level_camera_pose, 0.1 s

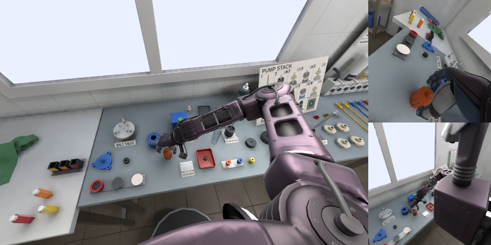R -78 566 278, 0 100 0, -98 0 21, 53, tips 12 6 104, 20 72 106, 6 73 106, -9 33 56, -18 32 50. Base. Head -18 52. Camera 619, 0 79 61, 100 0 0
R481642319500600500402500521053t500500500i500500500m500500500r500500500l500500500 B500500500 E500500

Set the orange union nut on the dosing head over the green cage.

R480644319500600500402500521054i500501500
